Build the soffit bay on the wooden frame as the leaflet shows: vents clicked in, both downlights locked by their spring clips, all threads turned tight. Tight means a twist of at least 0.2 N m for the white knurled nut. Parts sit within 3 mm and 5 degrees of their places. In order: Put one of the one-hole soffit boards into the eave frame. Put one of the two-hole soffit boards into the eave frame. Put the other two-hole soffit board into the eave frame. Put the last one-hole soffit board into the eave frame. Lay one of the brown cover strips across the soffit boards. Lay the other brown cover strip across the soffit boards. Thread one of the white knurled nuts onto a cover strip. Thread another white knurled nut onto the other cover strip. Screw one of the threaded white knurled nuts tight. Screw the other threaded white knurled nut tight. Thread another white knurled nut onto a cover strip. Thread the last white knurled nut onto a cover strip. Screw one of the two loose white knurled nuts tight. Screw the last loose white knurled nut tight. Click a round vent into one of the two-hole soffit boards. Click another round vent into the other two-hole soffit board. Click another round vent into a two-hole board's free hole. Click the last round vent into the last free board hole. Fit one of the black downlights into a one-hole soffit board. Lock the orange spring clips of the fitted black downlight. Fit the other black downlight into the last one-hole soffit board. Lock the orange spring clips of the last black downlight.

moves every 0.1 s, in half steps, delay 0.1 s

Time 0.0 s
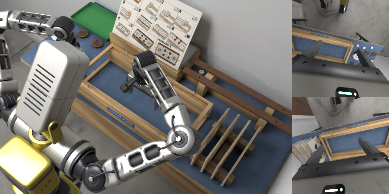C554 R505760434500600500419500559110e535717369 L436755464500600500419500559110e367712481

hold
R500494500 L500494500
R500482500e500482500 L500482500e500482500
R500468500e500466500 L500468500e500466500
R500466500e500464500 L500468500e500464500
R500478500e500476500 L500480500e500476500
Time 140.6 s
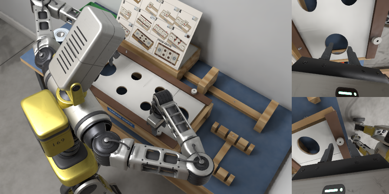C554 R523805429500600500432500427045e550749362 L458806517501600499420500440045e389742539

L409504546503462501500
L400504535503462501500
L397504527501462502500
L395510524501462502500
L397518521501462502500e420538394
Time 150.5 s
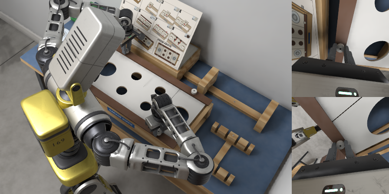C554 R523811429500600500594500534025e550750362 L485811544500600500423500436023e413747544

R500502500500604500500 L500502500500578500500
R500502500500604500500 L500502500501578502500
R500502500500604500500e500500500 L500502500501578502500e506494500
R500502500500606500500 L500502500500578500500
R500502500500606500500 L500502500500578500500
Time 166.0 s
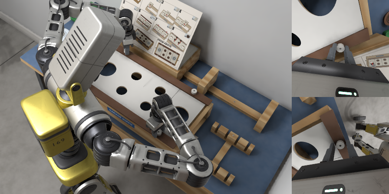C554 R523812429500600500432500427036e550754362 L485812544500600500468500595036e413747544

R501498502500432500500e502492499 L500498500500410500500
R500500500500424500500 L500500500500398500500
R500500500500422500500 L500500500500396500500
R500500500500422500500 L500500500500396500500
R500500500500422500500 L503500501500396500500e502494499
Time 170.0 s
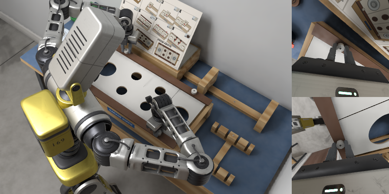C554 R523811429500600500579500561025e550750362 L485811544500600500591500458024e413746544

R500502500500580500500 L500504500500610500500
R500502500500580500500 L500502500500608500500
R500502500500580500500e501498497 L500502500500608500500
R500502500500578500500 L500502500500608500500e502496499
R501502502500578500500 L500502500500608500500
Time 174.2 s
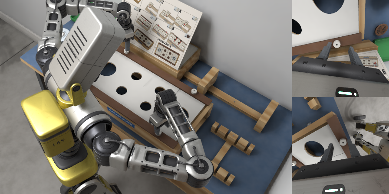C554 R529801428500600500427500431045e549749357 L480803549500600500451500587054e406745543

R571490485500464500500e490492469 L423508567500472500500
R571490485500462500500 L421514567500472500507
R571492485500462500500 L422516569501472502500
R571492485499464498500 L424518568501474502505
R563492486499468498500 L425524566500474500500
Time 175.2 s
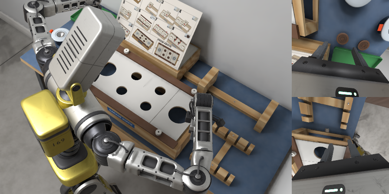C554 R557797421500600500486500401045e547748350 L443818580500600500417500556076e387750538

R500500500500402500500 L499564503500500500500
R500502500500400500500 L500546500
R500500500500402500500e499496503 L502526499
R500500500500402500500 L501512497
R500500500500400500500 L500504500
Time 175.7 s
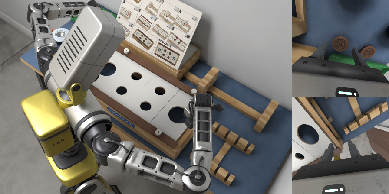C554 R557797422500600500569499427045e547748351 L443831581500600500417500556076e389752539

R500500500501400502500
R500500500501402502500
R500500500500402500500
R500500500500400500500e502496499
R500500500500400500500
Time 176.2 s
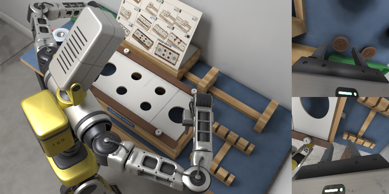C554 R557797422500600500599500512045e547748351 L443832581500600500417500556076e389752539

R500500500500402500500
R500500500500406500500
R500500500500426500500
R500500500500454500500
R500500500500478500500
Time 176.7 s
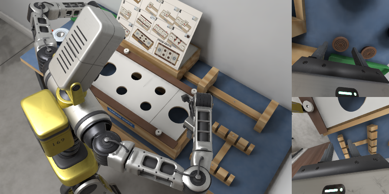C554 R557797422500600500561500579045e547749351 L443832581500600500417500556076e389751540

hold
hold
L500510500
L500518500
L500520500
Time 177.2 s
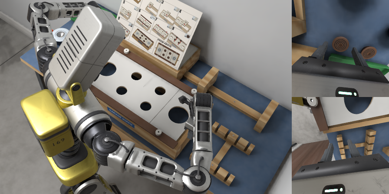C554 R557797422500600500556500583045e547749351 L443833581500600500417500556076e390752540

L500516500
L500510500
L500506500500500500466
hold
L500498500
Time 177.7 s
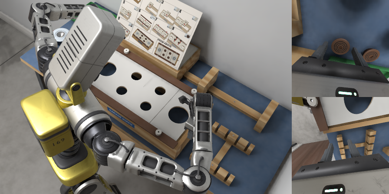C554 R557797422500600500557500582045e547749351 L443836581500600500417500556058e391752540

hold
hold
hold
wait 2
L500480500
L500454500
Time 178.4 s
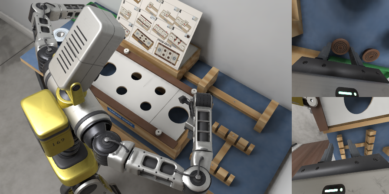C554 R557797422500600500557500582045e547749351 L443835581500600500417500556056e390752540

L500426500
L502408499
L507402491500498500500
L515406479500496500500
L532426460502494499500
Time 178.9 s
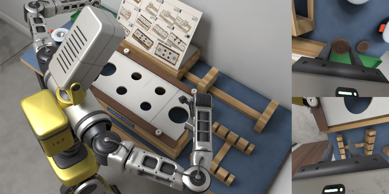C554 R557797422500600500557500582045e547749351 L444813579500600501417500555056e385749538

L545450444502492499500
L557468431502490499500
L562476422501488497500
L565482419503488497500
L565484419503490497500
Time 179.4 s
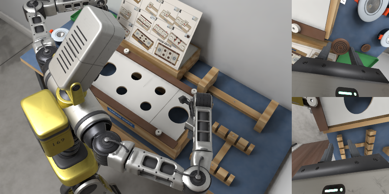C554 R557797422500600500557500582045e547749351 L458802562501600503412500547056e389748539

L564488417502490499500
Re502500499 L564492417502488499500e553476514
L564496417503488497500
L565496419503488497500
L564502417504488499500
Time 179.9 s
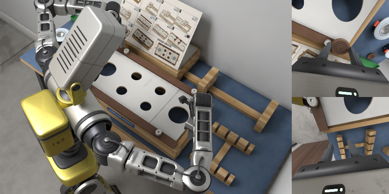C554 R557797422500600500557500582045e547749351 L475799540503600507407500538056e404744543

L565502419504488499500
L564502417503488497500e592488499
L564504417503490497500e592486494
L559508425502490499500e588492489
L550514435502490499500e580494484
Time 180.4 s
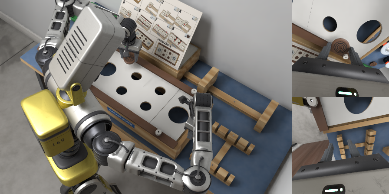C554 R557797422500600500557500582045e547749351 L493800517503599511404500528056e429741543

Re501498497 L532518460e548502490
L513516484
L503514497
L502510499
L502504499
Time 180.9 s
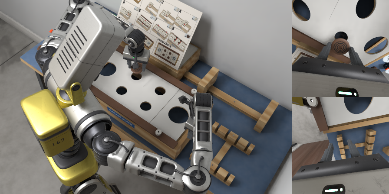C554 R557797422500600500557500582045e547748351 L498804510503599512403500524056e436742541

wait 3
L500500500
hold
L500500500500498500500
hold
hold
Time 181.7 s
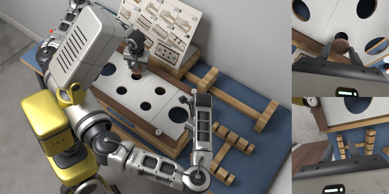C554 R557797422500600500557500582045e547748351 L499804510503599512403500524056e436742541

L497524493
L495544487
L498540490
L500524496
L499512496
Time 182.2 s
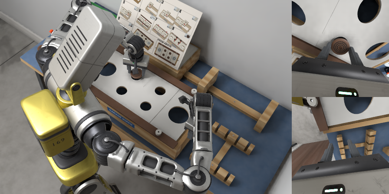C554 R557797422500600500557500582045e547748351 L498811508503599512403500524056e437745541

L498506494
L499504496488500503500
L500506500476500505500
L500506500480500504500
L500506500
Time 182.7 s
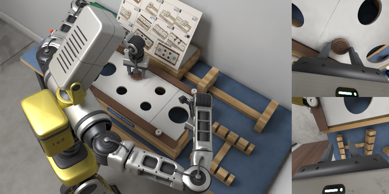C554 R557797422500600500557500582045e547748351 L498813508501600501403500524056e435747542

hold
hold
hold
L500506500
L500514500
L499518498
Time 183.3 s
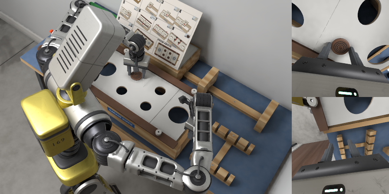C554 R557797422500600500557500582045e547748351 L498815508501600500403500524056e435748541

L499522498
L499524498
hold
L499514498
L499508498
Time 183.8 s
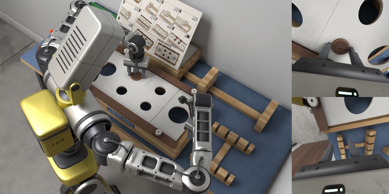C554 R557797421500600500557500582045e547748351 L498815508501600501403500523056e435748541

L499500498498502501500
L499494498
hold
hold
hold
hold
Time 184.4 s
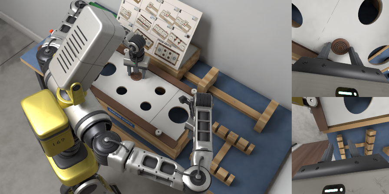C554 R557797422500600500557500582045e547748351 L498815508500600500403500524056e435748542

L499492498500500500520
hold
L499492498
L501494502
L501480502
L494464502500498500500
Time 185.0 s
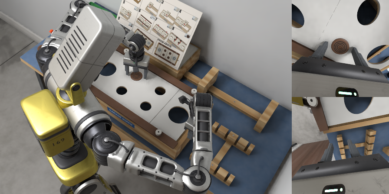C554 R557797422500600500557500582045e547748351 L498813508500600500403500524076e435747542

L474462510500490500500
L450470522501482502500
L425484534498474501500
L406496541498466501500
L399502544500462500500
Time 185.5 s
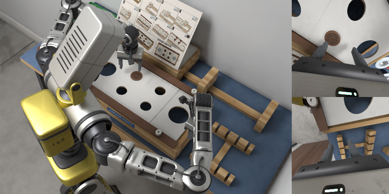C554 R557797422500600500557500582045e547748351 L485805513501600500400501509076e417745544

L401504543501464502500
L401504543501464502500
L400504546501462502500
L399504544500464500500
L399504544500464500500
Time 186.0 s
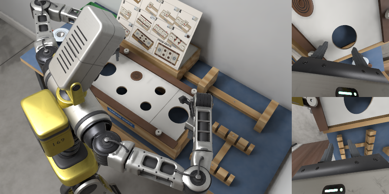C554 R557797422500600500557500582045e547748350 L458806525500600500404500474076e384748537

L401504543501464502500e395516436
L401504543499464503500e408522431
L401508543498462501500
L402512545500462500500
L401520543501464502500
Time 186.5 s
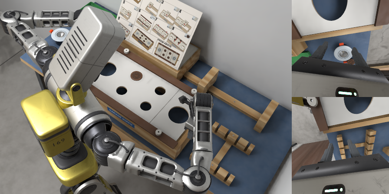C554 R557797422500600500557500582045e547749351 L431808537501600500418500442076e359752518

L403526544501464502500e450506433
L405530543501464502500e461512440
L405532542501462502500
L405534542500462500500
L408540540500466500500
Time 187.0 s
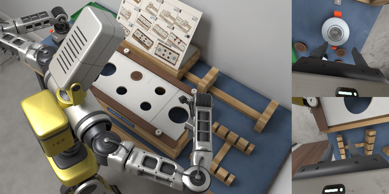C554 R557797422500600500557500582045e547749351 L405815549500600500443500418076e348754502

L429548532501472502500e489508477
L450556522501480502500e496512491
L475554512e500506500
L493544503e501504504
L500526500
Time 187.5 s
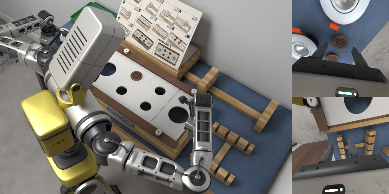C554 R557797422500600500557500582045e547749351 L390829555500600500459500409076e347756500

L501512502
hold
L502502499
hold
hold
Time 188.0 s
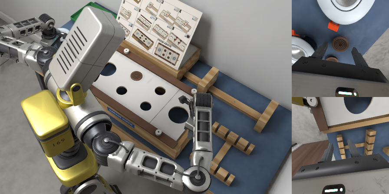C554 R557797422500600500557500582045e547749351 L391832555500600500459500409076e348756501

hold
L500508500
L500516500
L498520501
L500518500
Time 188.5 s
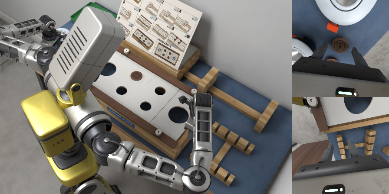C554 R557797422500600500557500582045e547749351 L390835555500600500459500409076e348756502

L500510500
L500504500500500500466
hold
hold
L500498500
